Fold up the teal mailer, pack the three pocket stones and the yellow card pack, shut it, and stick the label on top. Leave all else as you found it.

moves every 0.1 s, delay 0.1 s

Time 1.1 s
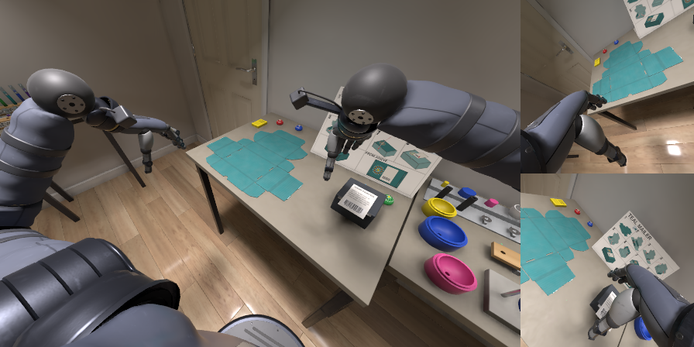C543 R541567335500600500543500590096t515488623i521606624m504606625r487607622l472604602e600537274 L431572347500600500457500410096t515512623i521394624m504394625r487393622l472396602e373575287 E526543

hold
R500498500 L500498500
R500492500e500492500 L500492500e500492500
R500484500e500484500 L500484500e500484500
R500478499e500479500 L500478499e500479500
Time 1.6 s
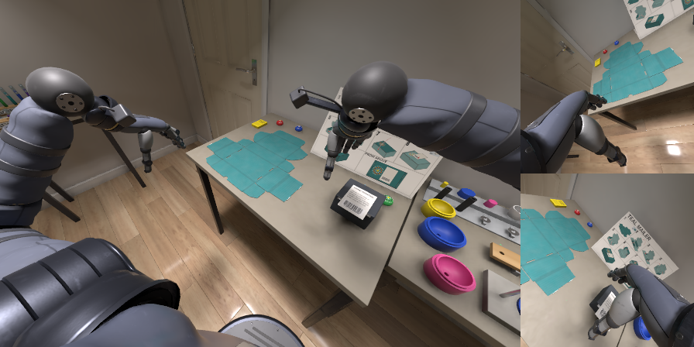C543 R541567335500600500543500590096t515488623i521606624m504606625r487607622l472604602e599538274 L431571347500600500457500410096t515512623i521394624m504394625r487393622l472396602e373576287 E526544

R500474499e500476500 L500474499e500476502
R500474500e500476500 L500474500e500475502
R500476500e500477500 L500476500e500477501
R500478500e500478500 L500478500e500478500
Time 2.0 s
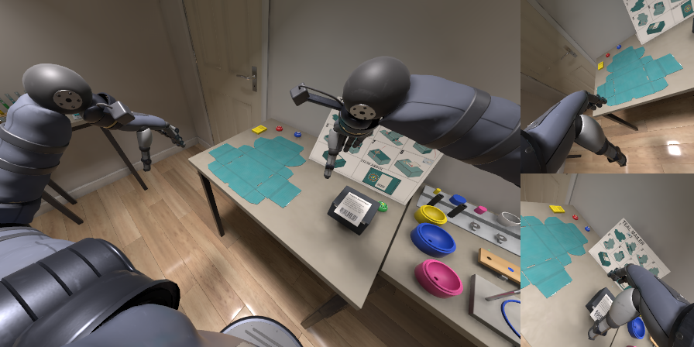C543 R541566336500600500543500590096t515488623i521606624m504606625r487607622l472604602e599537274 L431570347500600500456500410096t515512623i521394624m504394625r487393622l472396602e373575288 E526543

R500479500e500478500 L500479500e500479499
R501478500e500478500 L500479500e500478499
R501478500e500478500 L501478499e500477500
R500478500e500478500 L501478499e500478500
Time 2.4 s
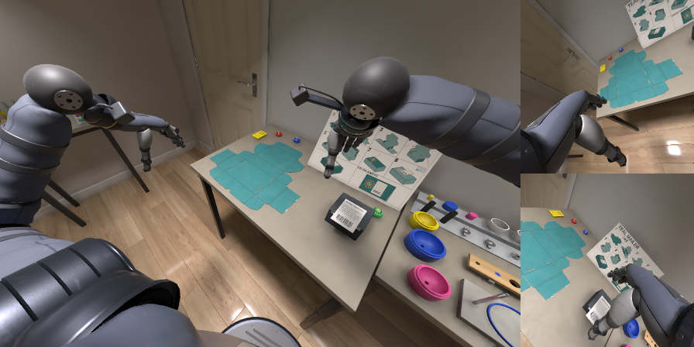C543 R541566336500600500543500590096t515488623i521606624m504606625r487607622l472604602e599536274 L431570347500600500457500410096t515512623i521394624m504394625r487393622l472396602e373574287 E526543

R500482499e501480500 L500482500e500481498
R500489499e501486500 L500489500e500487497
L500496500
hold
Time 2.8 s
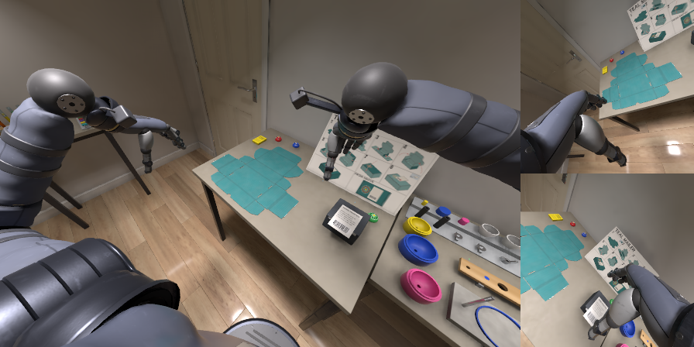C543 R541567335500600500543500590096t515488623i521606624m504606625r487607622l472604602e600537274 L431572347500600500457500410096t515512623i521394624m504394625r487393622l472396602e373575287 E526543

hold
hold
hold
B500500501
B501500505
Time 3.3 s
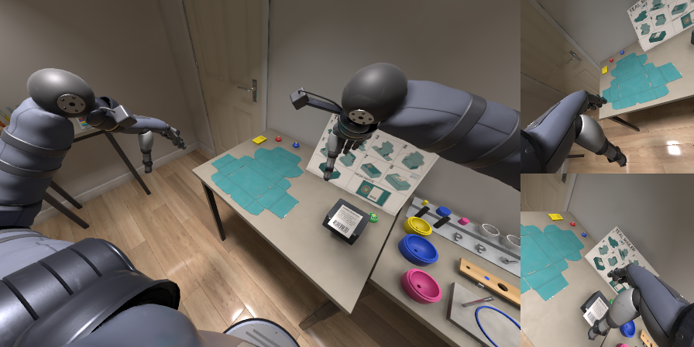C543 R541567335500600500543500590096t515488623i521606624m504606625r487607622l472604602e600537274 L431572347500600500457500410096t515512623i521394624m504394625r487393622l472396602e373575287 E526543

B502500511
B503500519
B503500526
R499499501 L499500499 B504500532
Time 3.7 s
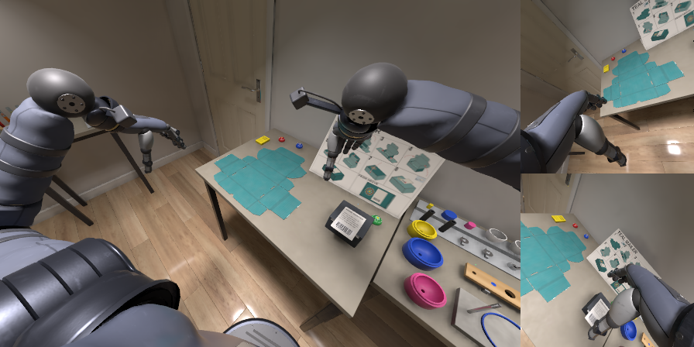C543 R541567335500600500543500590096t515488623i521606624m504606625r487607622l472604602e599537274 L431571347500600500457500410096t515512623i521394624m504394625r487393622l472396602e373575287 E526543

L498500499 B506500538
R499500500 B507500544
B507500550
B508500556
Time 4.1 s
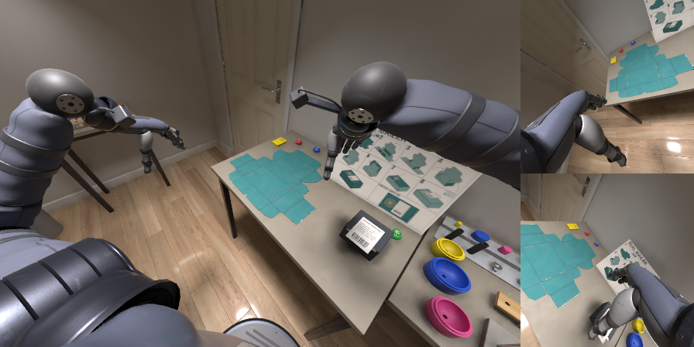C543 R541567336500600500543500590096t515488623i521606624m504606625r487607622l472604602e599537274 L431571347500600500456500410096t515512623i521394624m504394625r487393622l472396602e373575287 E526543

B509501561
B510501565
B510501569
B511501573
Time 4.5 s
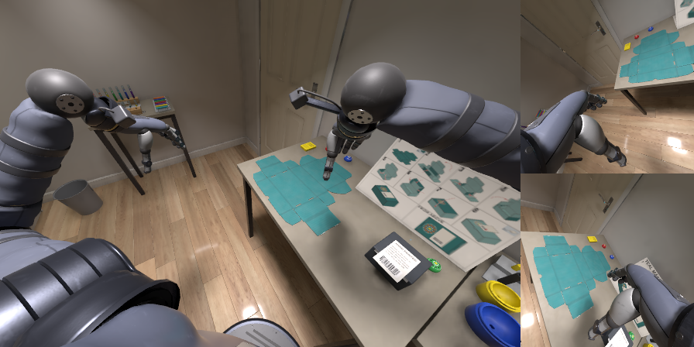C543 R541567336500600500543500590096t515488623i521606624m504606625r487607622l472604602e598537277 L431571347500600500457500410096t515512623i521394624m504394625r487393622l472396602e372575284 E526543

R499499500 L499499499 B511501576
B512501579
B512501582
B512501584
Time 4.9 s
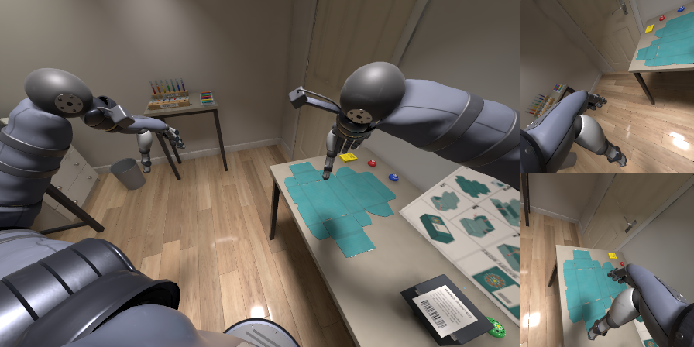C543 R541567336500600500543500590096t515488623i521606624m504606625r487607622l472604602e599537274 L431571346500600500456500410096t515512623i521394624m504394625r487393622l472396602e373576287 E526543

B512501585
L500500499 B513501585
B513501586
B513501586
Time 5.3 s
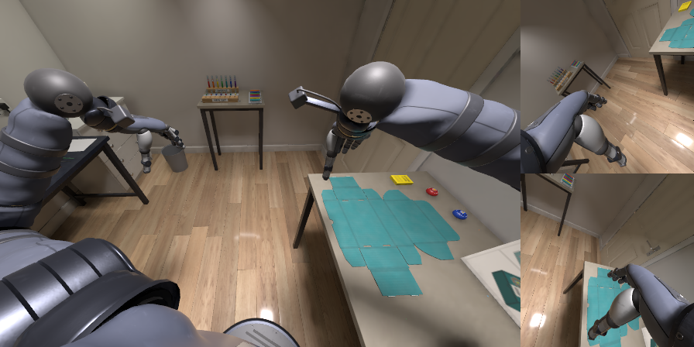C543 R541567336500600500543500590096t515488623i521606624m504606625r487607622l472604602e599537274 L431571346500600500456500410096t515512623i521394624m504394625r487393622l472396602e374576287 E526543

B512501585
B512501583
B512501581
B512501579
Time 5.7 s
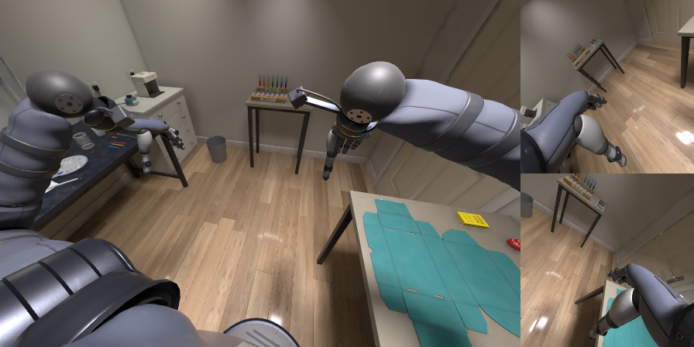C543 R541567336500600500543500590096t515488623i521606624m504606625r487607622l472604602e599537274 L431571346500600500457500410096t515512623i521394624m504394625r487393622l472396602e374576286 E526543

B511501576
B510501572
B510501568
B510501564
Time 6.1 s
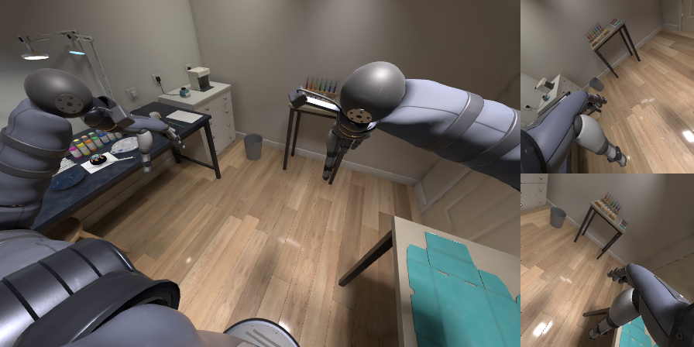C543 R541567336500600500543500590096t515488623i521606624m504606625r487607622l472604602e598537277 L431571346500600500457500410096t515512623i521394624m504394625r487393622l472396602e372576284 E526543

L501500500 B509501560
B508501554
R501500499 B507501548
B506501542
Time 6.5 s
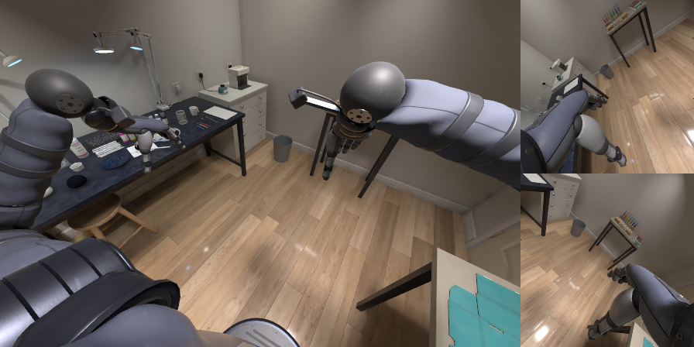C543 R541567336500600500543500590096t515488623i521606624m504606625r487607622l472604602e599537274 L431572346500600500457500410096t515512623i521394624m504394625r487393622l472396602e374576286 E526543

B505501537
L501499500 B504501531
R501500500 B504501524
B503501517
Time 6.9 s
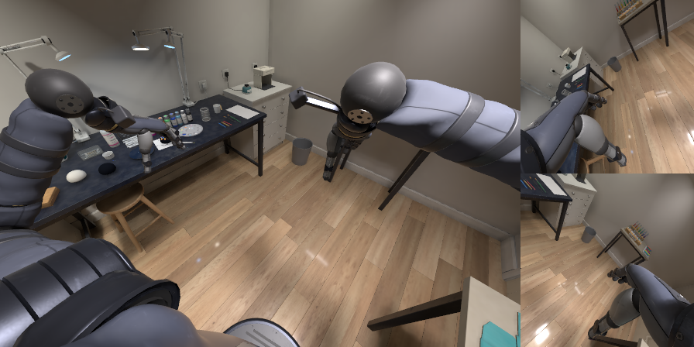C543 R541567336500600500543500590096t515488623i521606624m504606625r487607622l472604602e599537274 L431572347500600500457500410096t515512623i521394624m504394625r487393622l472396602e374575287 E526543

R502500499 L502500500 B501501510
B501501504
L501499499 B506501501
B516501500
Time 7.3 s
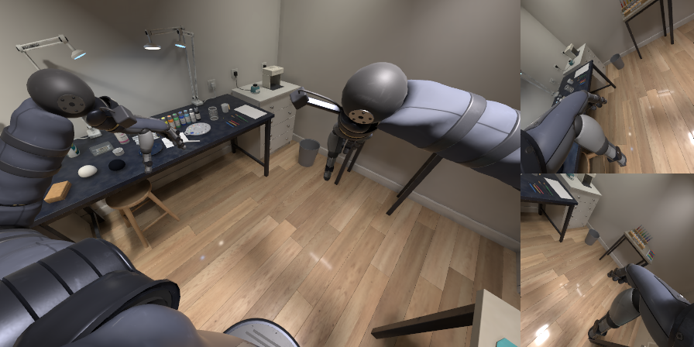C543 R542567335500600500543500590096t515488623i521606624m504606625r487607622l472604602e600537274 L431572347500600500457500410096t515512623i521394624m504394625r487393622l472396602e374575287 E526543

B528501498
B539500495
B548500493
B555500494
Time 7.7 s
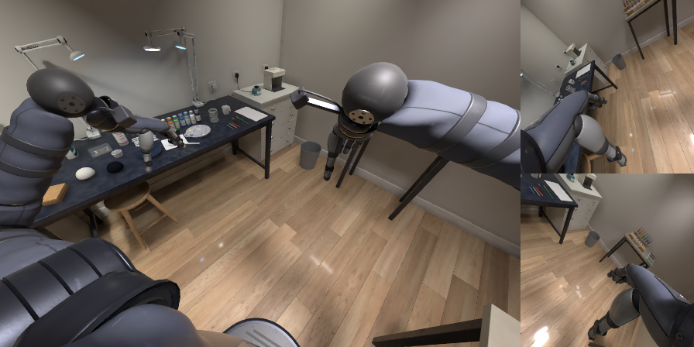C543 R542567336500600500543499590096t515488623i521606624m504606625r487607622l472604602e601537277 L431571347501600500457500410096t515512623i521394624m504394625r487393622l472396602e375575290 E526543

B560499495
B565499495
B567499497
B568499498
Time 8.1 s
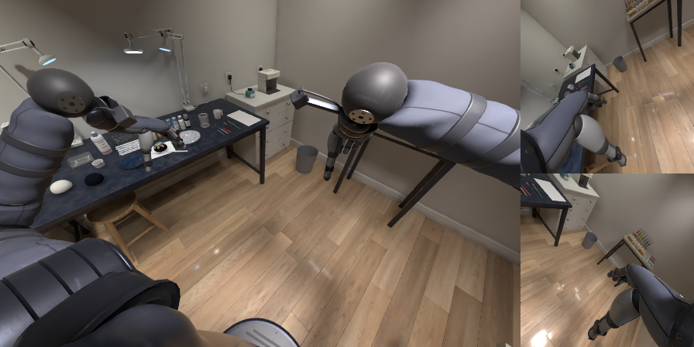C543 R541567335500600500543500590096t515488623i521606624m504606625r487607622l472604602e601537277 L431571347500600500457500410096t515512623i521394624m504394625r487393622l472396602e375575291 E526543

B566499498
B563499499
B557499500
B550499500
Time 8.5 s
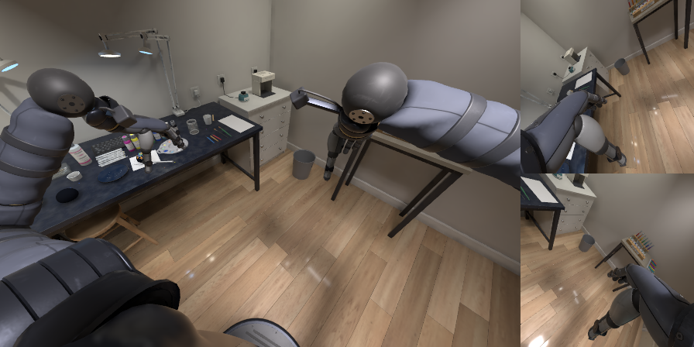C543 R541567335500600500543500590096t515488623i521606624m504606625r487607622l472604602e601537276 L431572347500600500457500410096t515512623i521394624m504394625r487393622l472396602e375575289 E526543

B541499501
B531499501
B521499502
hold
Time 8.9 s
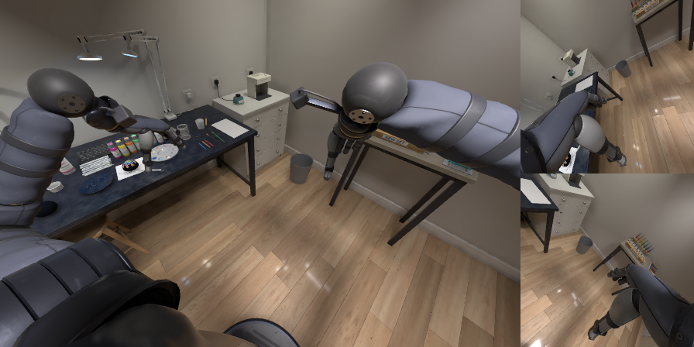C544 R541567335500600500543500590096t515488623i521606624m504606625r487607622l472604602e599537273 L431572347500600499457500410096t515512623i521394624m504394625r487393622l472396602e373575286 E526543

B502499500
B500499495
B502499487
B503499480
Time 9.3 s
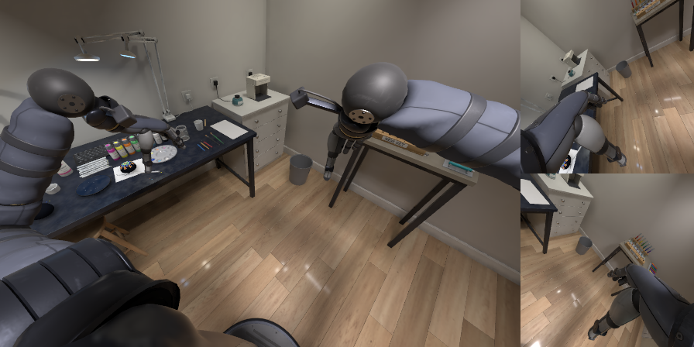C543 R542567335500600500543500590096t515488623i521606624m504606625r487607622l472604602e600537274 L431571347500600500457500410096t515512623i521394624m504394625r487393622l472396602e374575287 E526543

B503499474
B504499470
B505499464
L500499499 B505499459
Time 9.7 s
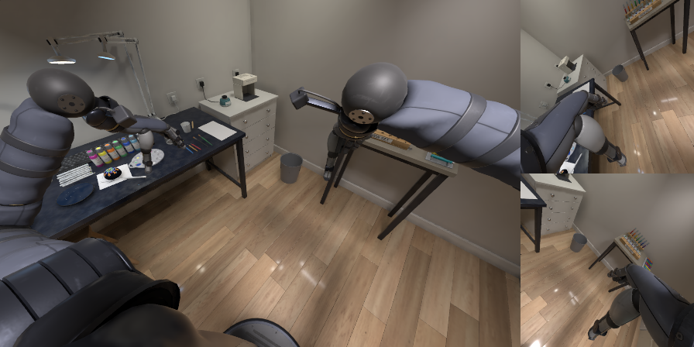C543 R541567335500600500543500590096t515488623i521606624m504606625r487607622l472604602e599537273 L431572347500600500457500410096t515512623i521394624m504394625r487393622l472396602e373575286 E526543

R502500500 B505499454
L502500501 B506499449
B507499444
B508499440
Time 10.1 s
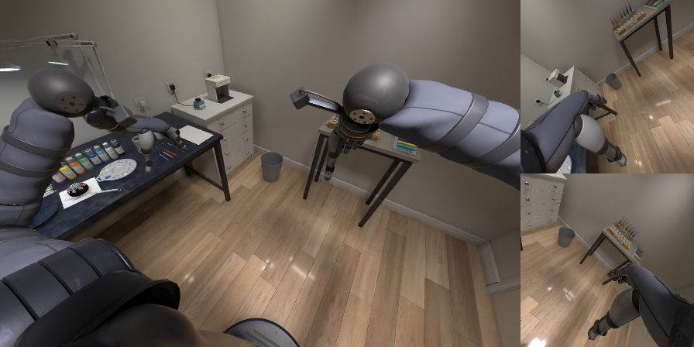C543 R542567335500600500543500590096t515488623i521606624m504606625r487607622l472604602e600537274 L432571347500600500456500410096t515512623i521394624m504394625r487393622l472396602e374575287 E526543

B508499436
B509499432
B509499428
B509499425
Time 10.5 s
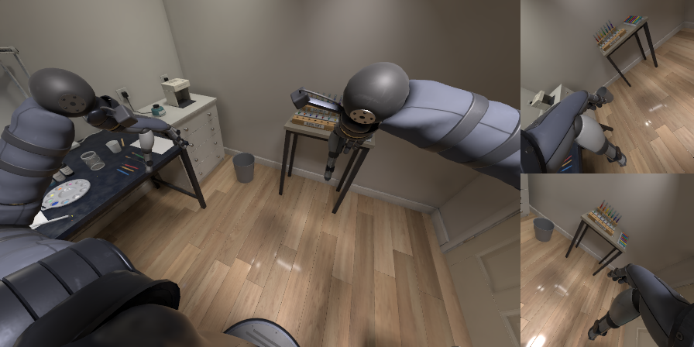C543 R542567335500600500543500590096t515488623i521606624m504606625r487607622l472604602e600537274 L432571347500600500456500410096t515512623i521394624m504394625r487393622l472396602e374575287 E526543

B509499423
R501500499 B510499420
B510499418
L501500500 B511498416
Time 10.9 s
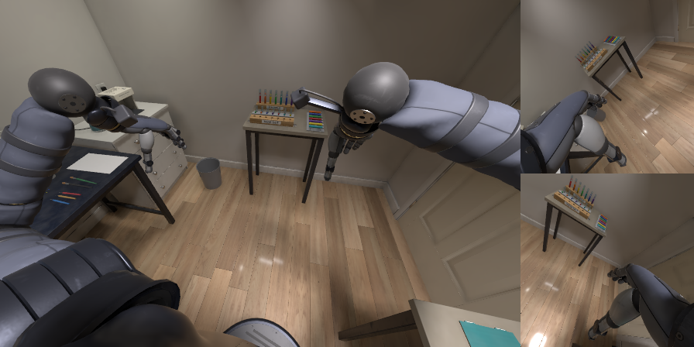C543 R542567335500600500543500590096t515488623i521606624m504606625r487607622l472604602e600537274 L432571347500600500456500410096t515512623i521394624m504394625r487393622l472396602e374575287 E526543

B511498415
B511498415
B510498415
B510498414
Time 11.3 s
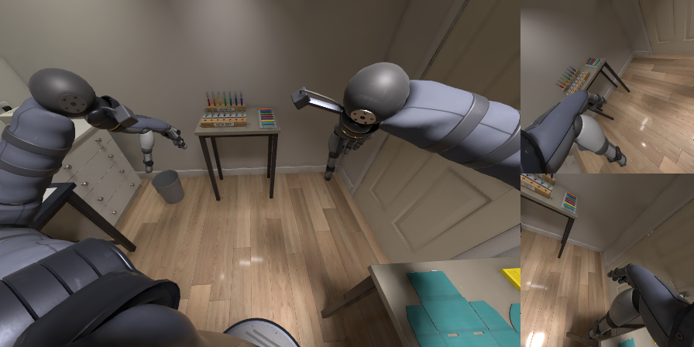C543 R542567335500600500543500590096t515488623i521606624m504606625r487607622l472604602e602537270 L432572347500600500456500410096t515512623i521394624m504394625r487393622l472396602e376575291 E526543

B510498414
B510498415
B510498416
B510498417
